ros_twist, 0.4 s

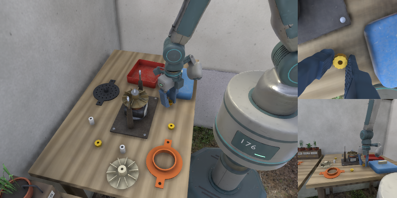R 145 -356 34, -6 3 -100, -95 30 6, 26. Base. Camera 711 -124 620, -61 -38 -69, -52 85 0

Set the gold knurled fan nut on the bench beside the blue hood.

twist: {linear: {x: -0.001, y: 0.002, z: -0.051}, angular: {x: -0.01, y: 0.00, z: -0.01}}
gripper: {position: 0.000}
cmd_vel: {linear: {x: 0.000, y: 0.000}, angular: {z: 0.000}}
